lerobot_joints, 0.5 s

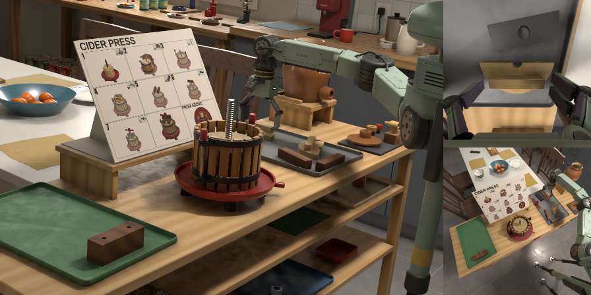R joints 37 98 -93 56 -81 92 -81, 883 -100 44, 0 0 -100, 98 18 0, 116. Torso joints 587. Base. Camera -631 1433 657, 70 -64 -31, -65 -75 8
{"j1.pos": 36.8, "j2.pos": 98.0, "j3.pos": -93.3, "j4.pos": 56.1, "j5.pos": -81.4, "j6.pos": 91.9, "j7.pos": -81.1, "grip.pos": 97, "t1.pos": 586.9, "forward.pos": 0.0, "left.pos": 0.0, "turn_left.pos": 0.0}

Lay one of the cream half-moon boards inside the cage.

{"j1.pos": 37.1, "j2.pos": 97.6, "j3.pos": -93.4, "j4.pos": 56.6, "j5.pos": -81.6, "j6.pos": 91.3, "j7.pos": -81.0, "grip.pos": 58, "t1.pos": 586.9, "forward.pos": -0.1, "left.pos": 0.2, "turn_left.pos": 0.0}
